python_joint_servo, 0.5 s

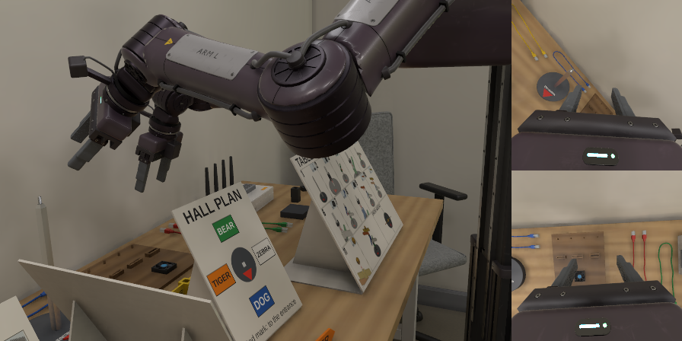R joints 24 15 -12 78 -41 -78 68, 611 -236 186, 33 -13 -94, -31 -95 3, 74. L joints 39 33 -48 100 -35 -52 120, 634 73 324, 73 -22 -65, 23 -81 53, 56. Torso joints 924. Base. Camera 259 886 484, 10 -97 -24, -100 -9 -3
right.servo_j([0.414, 0.260, -0.213, 1.361, -0.708, -1.356, 1.184])
right.gripper.move(0.074)
left.servo_j([0.682, 0.577, -0.830, 1.737, -0.618, -0.902, 2.098])
left.gripper.move(0.056)
torso.move(0.924)
base.move(0.000, 0.000, 0.000)

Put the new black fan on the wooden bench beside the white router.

right.servo_j([0.484, 0.096, -0.226, 1.009, -0.649, -1.337, 1.146])
right.gripper.move(0.059)
